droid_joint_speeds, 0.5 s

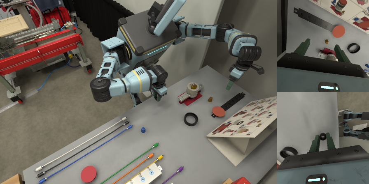R joints 133 44 -97 128 -82 86 -7, 391 -162 67, 0 -1 -100, -100 -1 0, 22. L joints 135 24 -89 65 98 -102 -128, 622 187 180, 0 1 -100, 18 -98 -1, 82. Torso joints 358. Base. Camera 865 -590 884, -55 34 -77, 56 83 -4

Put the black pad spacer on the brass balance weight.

[0.17, -0.64, 0.15, -0.61, 0.28, 0.12, 0.05, 1.00, 0.01, 0.00, 0.00, 0.00, 0.00, 0.00, 0.00, 0.25, -0.002, 0.000, 0.000, 0.000]
